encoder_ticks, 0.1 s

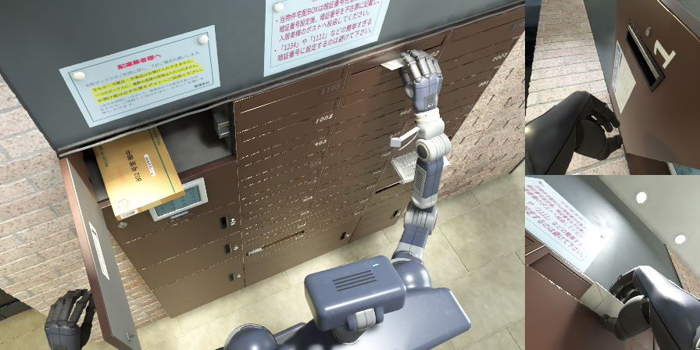R joints 50 74 -14 94 50 -26 -5, 532 -400 1481, 99 -2 14, -14 5 99, 25, tips 15 26 124, 21 66 125, 4 65 125, -12 63 121, -27 67 110. L joints 82 64 5 81 117 -86 -18, 311 499 1321, 79 -57 -24, -31 -4 -95, 11, tips 15 -34 124, 21 -60 125, 4 -60 125, -12 -61 122, -28 -63 109. Torso joints 535. Camera -76 269 2338, 45 -21 -87, -40 -92 2
2621,2888,1885,3113,2620,1753,1988,25,15,26,124,21,66,125,4,65,125,-12,63,121,-27,67,110,2976,2772,2103,2975,3382,1066,1843,11,15,-34,124,21,-60,125,4,-60,125,-12,-61,122,-28,-63,109,535

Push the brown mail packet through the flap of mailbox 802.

2628,2894,1906,3142,2594,1694,2022,40,15,16,124,21,76,125,4,76,125,-12,74,121,-28,78,110,2976,2772,2103,2975,3383,1066,1843,12,15,-34,124,21,-60,125,4,-60,125,-13,-61,122,-28,-63,109,535
